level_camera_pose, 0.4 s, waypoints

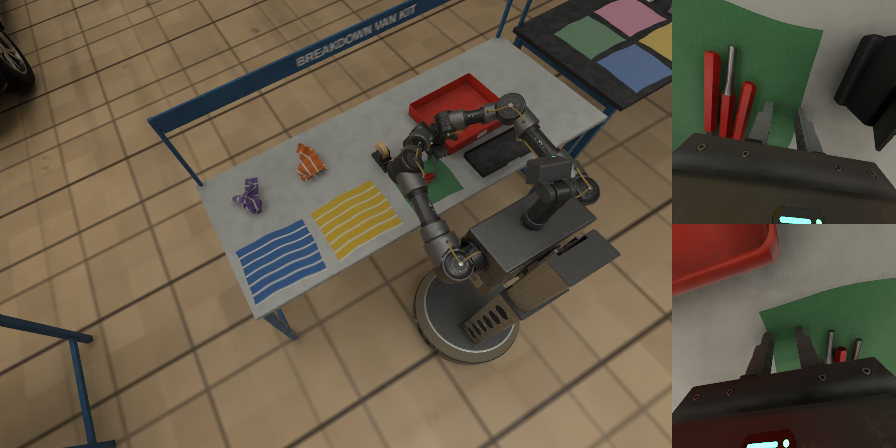R 331 1394 1019, 0 100 0, 47 0 -88, 30. L 220 1394 965, 0 100 1, -48 0 88, 30. Base. Camera 1407, -8 89 45, 100 9 0
R583848505500600500547500412030 L555848491500600501452500588030 B500500500

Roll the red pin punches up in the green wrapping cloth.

R583849504500600500547500412028 L556849490500600501452500588024
